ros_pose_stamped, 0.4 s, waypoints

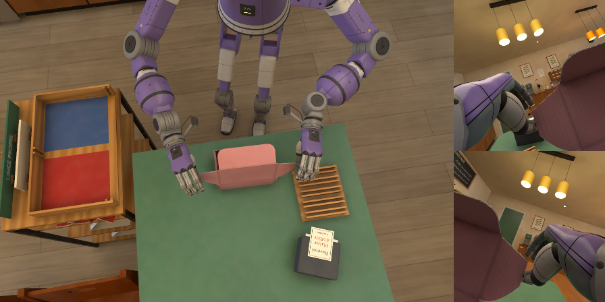R 662 -33 993, 55 55 -63, 64 21 74, 31, tips 14 24 125, 21 69 125, 3 70 125, -12 70 122. L 565 258 996, 77 -10 -63, -63 -22 -74, 30, tips 15 -25 124, 21 -70 125, 5 -69 125, -12 -70 122. Base. Camera 888 125 2005, -33 -9 -94, -20 98 -2
right_pose: {position: {x: 0.6619, y: -0.0329, z: 0.9932}, orientation: {x: 0.469, y: 0.771, z: 0.418, w: 0.104}}
right_gripper: {position: 0.0309}
right_thumb: {thumb_x: 0.0143, thumb_y: 0.0238, thumb_z: 0.1247}
right_index: {index_x: 0.0214, index_y: 0.0695, index_z: 0.1250}
right_middle: {middle_x: 0.0035, middle_y: 0.0699, middle_z: 0.1254}
right_ring: {ring_x: -0.0125, ring_y: 0.0704, ring_z: 0.1217}
left_pose: {position: {x: 0.5653, y: 0.2579, z: 0.9958}, orientation: {x: -0.689, y: 0.582, z: -0.364, w: 0.232}}
left_gripper: {position: 0.0296}
left_thumb: {thumb_x: 0.0148, thumb_y: -0.0248, thumb_z: 0.1239}
left_index: {index_x: 0.0212, index_y: -0.0695, index_z: 0.1252}
left_middle: {middle_x: 0.0045, middle_y: -0.0692, middle_z: 0.1255}
left_ring: {ring_x: -0.0125, ring_y: -0.0701, ring_z: 0.1218}
base: {forward: 0.0000, left: 0.0000, turn_left: 0.000}

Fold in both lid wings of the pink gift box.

right_pose: {position: {x: 0.6261, y: -0.0229, z: 0.9915}, orientation: {x: 0.469, y: 0.771, z: 0.419, w: 0.103}}
right_thumb: {thumb_x: 0.0150, thumb_y: 0.0238, thumb_z: 0.1247}
right_middle: {middle_x: 0.0035, middle_y: 0.0700, middle_z: 0.1249}
right_ring: {ring_x: -0.0127, ring_y: 0.0705, ring_z: 0.1217}
left_pose: {position: {x: 0.5430, y: 0.2292, z: 0.9941}, orientation: {x: -0.689, y: 0.582, z: -0.364, w: 0.232}}
left_gripper: {position: 0.0306}
left_thumb: {thumb_x: 0.0149, thumb_y: -0.0237, thumb_z: 0.1249}
left_index: {index_x: 0.0214, index_y: -0.0690, index_z: 0.1259}
left_ring: {ring_x: -0.0127, ring_y: -0.0695, ring_z: 0.1220}
base: {forward: 0.0000, left: 0.0002, turn_left: 0.000}
